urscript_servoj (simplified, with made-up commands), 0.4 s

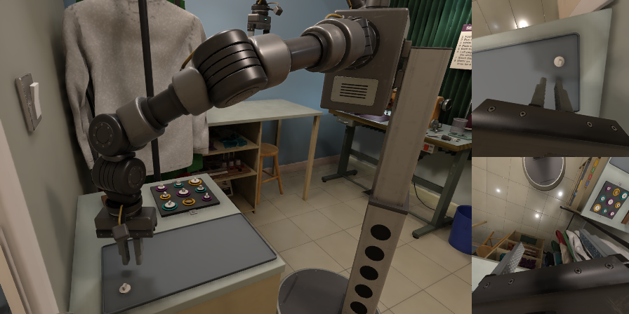R joints 153 -4 -135 100 -27 54 -160, 456 -25 489, 0 0 -100, 0 100 0, 110. L joints 69 76 -105 61 -56 12 23, 354 728 59, 0 -1 -100, 83 56 0, 18. Torso joints 898. Base. Camera -74 1021 504, 47 -80 -38, -85 -52 3
right: servoj([2.6725, -0.0766, -2.3621, 1.7517, -0.4749, 0.9409, -2.7923])
right: rq_move(0)
left: servoj([1.2040, 1.3293, -1.8284, 1.0620, -0.9846, 0.2126, 0.3971])
left: rq_move(213)
set_torso([0.898])
set_base([0.000, 0.000, 0.0000])

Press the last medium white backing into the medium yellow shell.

right: servoj([2.6735, -0.0751, -2.3620, 1.7542, -0.4749, 0.9401, -2.7922])
left: servoj([1.1541, 1.2877, -1.8724, 0.8753, -0.9212, 0.3320, 0.1875])
set_base([0.000, 0.000, 0.0003])
